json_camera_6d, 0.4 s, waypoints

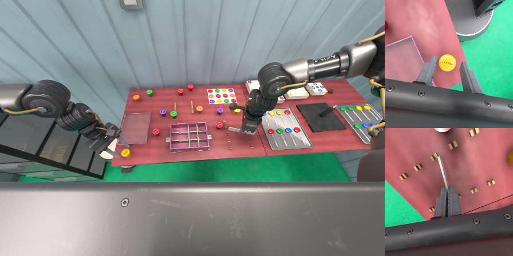R 242 8 632, 0 51 86, 21 -84 50, 2. L -305 96 561, 29 62 72, -51 74 -44, 45. Base. Head 0 60. Camera 598, 0 -50 -86
{"right": {"position": [0.242, 0.008, 0.632], "rotation": [-0.977, -0.183, 0.107, 0.212, -0.843, 0.495], "gripper": 0.002}, "left": {"position": [-0.305, 0.096, 0.561], "rotation": [0.810, 0.239, -0.536, -0.508, 0.743, -0.436], "gripper": 0.045}, "base": [0.000, 0.000, 0.000], "head": [-0.001, 1.041]}

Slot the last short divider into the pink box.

{"right": {"position": [0.170, -0.005, 0.598], "rotation": [-0.868, -0.428, 0.250, 0.496, -0.750, 0.438], "gripper": 0.000}, "left": {"position": [-0.305, 0.096, 0.562], "rotation": [0.810, 0.239, -0.536, -0.508, 0.744, -0.435], "gripper": 0.045}, "base": [0.000, 0.000, 0.000], "head": [-0.001, 1.041]}
